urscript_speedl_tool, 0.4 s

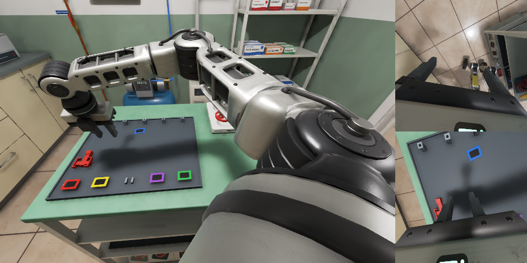R -292 328 384, -2 96 29, 100 0 9, 36. L -517 216 -159, 0 100 0, 58 0 82, 110. Base. Head -55 40. Camera 1284, 0 64 77, 100 0 0

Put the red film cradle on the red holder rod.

speedl(in_tool([-0.060, -0.175, 0.033, 0.00, 0.00, 0.00]), a=5) # right
rq_move(171) # right
speedl(in_tool([0.000, 0.000, 0.000, 0.00, 0.00, 0.00]), a=5) # left
rq_move(0) # left
set_base([0.000, 0.000, 0.000])
set_head([0.00, 0.00])
